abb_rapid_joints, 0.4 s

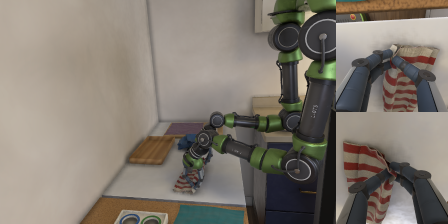R joints -1 -13 111 7 -57 170, 450 -202 40, 1 0 -100, -98 -18 -1, 0, tips 0 -7 144, 12 4 147, -12 5 147. L joints -31 0 98 -16 -60 -155, 482 16 38, 1 0 -100, 99 -15 1, 0, tips 0 9 145, 12 -7 148, -12 -4 147. Torso joints 687. Base. Camera 355 928 644, 22 -94 -27, -97 -21 -9
T_ROB_R: MoveAbsJ [-1.3,-13.0,110.7,6.5,-57.5,169.7], vmax, fine, tool0;
T_ROB_R: g_MoveTo 0.0;
T_ROB_R: Set_thumb [0.0,-7.3,144.3];
T_ROB_R: Set_index [11.5,4.3,146.8];
T_ROB_R: Set_middle [-11.5,4.7,147.4];
T_ROB_L: MoveAbsJ [-30.6,-0.1,97.6,-16.2,-60.1,-154.9], vmax, fine, tool0;
T_ROB_L: g_MoveTo 0.0;
T_ROB_L: Set_thumb [0.0,8.8,145.0];
T_ROB_L: Set_index [11.5,-7.1,147.8];
T_ROB_L: Set_middle [-11.5,-4.3,146.8];
Set_torso [687.3];
Set_base [0.0,0.0,0.0];

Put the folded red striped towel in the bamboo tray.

T_ROB_R: MoveAbsJ [-0.6,-9.1,115.8,7.1,-63.6,168.1], vmax, fine, tool0;
T_ROB_R: Set_thumb [0.0,21.3,125.9];
T_ROB_R: Set_index [11.5,-20.7,132.5];
T_ROB_R: Set_middle [-11.5,-21.7,132.4];
T_ROB_L: MoveAbsJ [-29.9,2.5,102.7,-16.7,-64.8,-156.2], vmax, fine, tool0;
T_ROB_L: g_MoveTo 0.5;
T_ROB_L: Set_thumb [0.0,-22.4,125.0];
T_ROB_L: Set_index [11.5,20.2,131.9];
T_ROB_L: Set_middle [-11.5,20.6,132.2];
Set_base [-0.2,0.0,0.0];
